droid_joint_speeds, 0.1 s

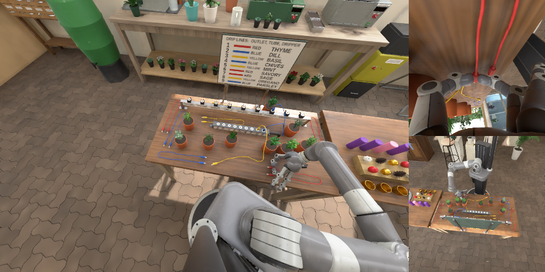R joints 72 100 78 112 139 -103 49, 430 -15 21, -36 38 -85, -89 -40 19, 7, tips 0 -18 158, 30 118 163, 0 11 160, -30 117 163. Torso joints 745. Base. Head 35 61. Camera -6 194 857, 40 28 -87, 57 -82 0

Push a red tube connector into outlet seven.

[-0.07, -0.37, 0.20, 0.22, 0.19, -0.03, 0.22, 1.00, 0.000, 0.000, 0.000, 0.000, -0.037, 0.029, 0.000, -0.011, -0.009, 0.000, -0.028, 0.019, 0.026, 0.000, 0.000, 0.00, 0.00, 0.00]
